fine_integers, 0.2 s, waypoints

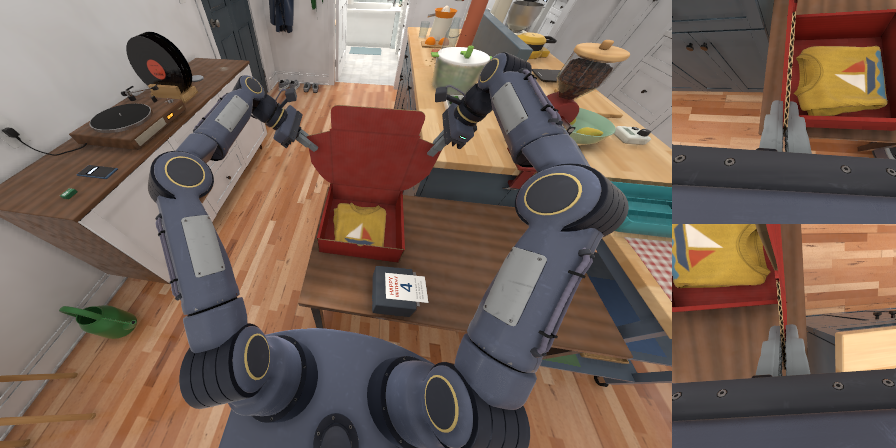R 654 -184 296, 18 31 -93, 98 0 19, 4. L 660 174 271, 14 -71 -69, -98 0 -19, 2. Base. Camera 48 11 688, 60 9 -80, 15 -99 0
65359,-18435,29572,-20950,-21568,-5348,372,66022,17441,27070,17399,-18822,9286,231,0,0,0

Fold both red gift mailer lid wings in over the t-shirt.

65416,-18444,29582,-20948,-21569,-5348,71,66060,17454,27086,17399,-18814,9275,466,2,4,0
